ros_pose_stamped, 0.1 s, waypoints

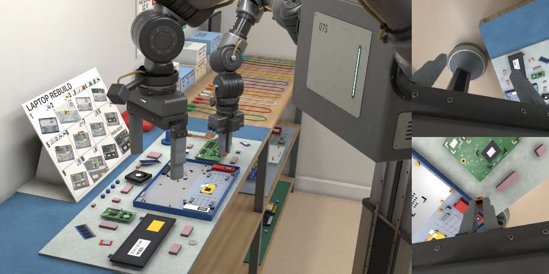R 143 -557 67, 0 0 -100, -92 -39 0, 11. L 530 124 371, 0 0 -100, 34 -94 0, 110. Base. Camera 742 982 766, -31 -88 -37, -95 31 4
right_pose: {position: {x: 0.1428, y: -0.5572, z: 0.0667}, orientation: {x: 0.833, y: -0.553, z: 0.001, w: 0.001}}
right_gripper: {position: 0.0109}
left_pose: {position: {x: 0.5298, y: 0.1237, z: 0.3710}, orientation: {x: -0.985, y: -0.174, z: 0.000, w: 0.002}}
left_gripper: {position: 0.1100}
base: {forward: 0.0000, left: 0.0000, turn_left: 0.000}

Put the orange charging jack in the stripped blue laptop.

right_pose: {position: {x: 0.2232, y: -0.5858, z: 0.0694}, orientation: {x: 0.625, y: -0.781, z: -0.001, w: 0.001}}
right_gripper: {position: 0.0000}
left_pose: {position: {x: 0.5309, y: 0.1238, z: 0.3700}, orientation: {x: -0.986, y: -0.168, z: 0.001, w: 0.001}}
